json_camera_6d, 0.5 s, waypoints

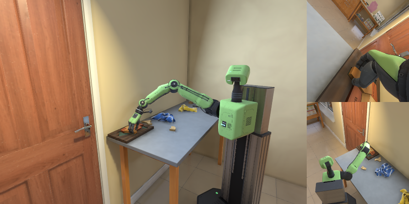R -152 224 1229, -14 92 36, -55 24 -80, 31, tips 16 24 124, 24 70 125, 7 71 125, -10 43 56. Base. Camera 1420, -2 -97 -23
{"arm": {"position": [-0.152, 0.224, 1.229], "rotation": [0.826, 0.308, -0.471, -0.546, 0.236, -0.804], "gripper": 0.031, "thumb": [0.016, 0.024, 0.124], "index": [0.024, 0.070, 0.125], "middle": [0.007, 0.071, 0.125], "ring": [-0.010, 0.043, 0.056]}, "base": [0.000, 0.000, 0.000]}

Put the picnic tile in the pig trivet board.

{"arm": {"position": [-0.152, 0.228, 1.229], "rotation": [0.824, 0.310, -0.475, -0.551, 0.243, -0.798], "gripper": 0.016, "thumb": [0.018, 0.049, 0.117], "index": [0.022, 0.059, 0.122], "middle": [0.006, 0.059, 0.120], "ring": [-0.010, 0.043, 0.056]}, "base": [0.000, 0.000, 0.001]}
